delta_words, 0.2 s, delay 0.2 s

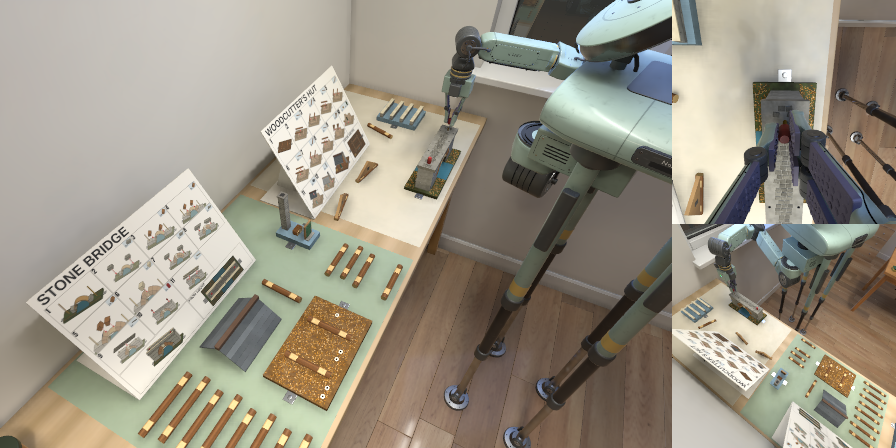R 374 741 1188, 0 100 0, 89 0 -45, 10. Base. Camera 887, 0 72 69, 100 0 0

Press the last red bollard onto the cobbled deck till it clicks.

R left 1 down 5 near 1 tipaway 0 close 10
